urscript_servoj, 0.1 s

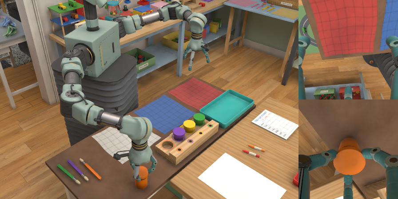R joints 96 60 -104 67 -115 100 57, 523 -526 82, 0 0 -100, -14 99 0, 52, tips 0 -32 146, 30 18 146, -30 17 146. L joints 105 42 -95 93 -117 116 -77, 517 231 204, 0 0 -100, 0 -100 0, 142, tips 0 82 147, 71 -41 147, -71 -41 147. Torso joints 261. Base. Camera 869 -1229 1009, -32 74 -59, 92 39 -1
servoj([1.6757, 1.0535, -1.8112, 1.1736, -2.0085, 1.7487, 1.0033]) # right
rq_move(162) # right
set_thumb([0.000, -0.032, 0.146]) # right
set_index([0.030, 0.018, 0.146]) # right
set_middle([-0.030, 0.017, 0.146]) # right
servoj([1.8329, 0.7271, -1.6526, 1.6253, -2.0402, 2.0233, -1.3455]) # left
rq_move(0) # left
set_thumb([0.000, 0.082, 0.147]) # left
set_index([0.071, -0.041, 0.147]) # left
set_middle([-0.071, -0.041, 0.147]) # left
set_torso([0.261])
set_base([0.000, 0.000, 0.0000])

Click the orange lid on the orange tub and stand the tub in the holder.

servoj([1.6566, 1.0536, -1.8057, 1.1716, -2.0038, 1.7297, 1.0103]) # right
rq_move(189) # right
set_thumb([0.000, -0.007, 0.135]) # right
set_index([-0.002, 0.000, 0.130]) # right
set_middle([0.003, -0.002, 0.128]) # right
set_base([0.000, 0.000, -0.0001])
